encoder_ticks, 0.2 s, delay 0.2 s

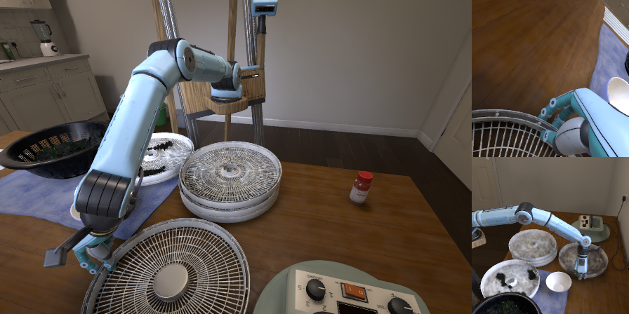R joints 48 68 8 54 142 -64 -71, 718 -653 18, 13 13 -98, -70 -69 -18, 3, tips 15 40 124, 31 58 125, 3 59 124, -9 41 57, -21 40 53. Torso joints 584. Camera 1125 -535 500, -73 42 -54, 51 86 -2
2599,2821,2139,2662,3659,1320,1241,3,15,40,124,31,58,125,3,59,124,-9,41,57,-21,40,53,584

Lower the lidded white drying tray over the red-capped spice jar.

2658,2808,2211,2662,3689,1319,1187,0,21,81,98,19,36,115,5,41,114,-10,41,57,-21,42,51,584
